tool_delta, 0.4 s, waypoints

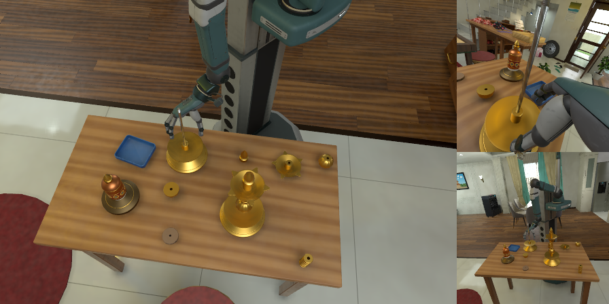R -123 930 599, 1 90 -44, -99 -4 -12, 83, tips 15 -2 124, 21 95 125, 4 96 126. Base. Camera 1033, 2 87 49, 100 -2 0

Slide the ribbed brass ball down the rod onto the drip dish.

R465379495502506497499t500500500i500500500m500499500 B500500500
